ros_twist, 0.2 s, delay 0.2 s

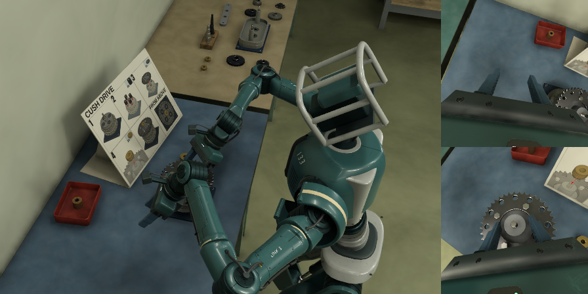R 452 72 992, 43 46 -78, 73 -68 1, 58. L 463 325 1069, 55 14 -82, 22 -98 -2, 59. Base. Camera 5 1147 2168, 23 -70 -67, -94 -35 5

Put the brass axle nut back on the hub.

right_twist: {linear: {x: 0.028, y: -0.057, z: 0.101}, angular: {x: -0.16, y: -0.03, z: 0.34}}
right_gripper: {position: 0.058}
left_twist: {linear: {x: 0.000, y: 0.000, z: 0.000}, angular: {x: 0.00, y: 0.00, z: 0.00}}
left_gripper: {position: 0.059}
cmd_vel: {linear: {x: 0.000, y: 0.000}, angular: {z: 0.00}}
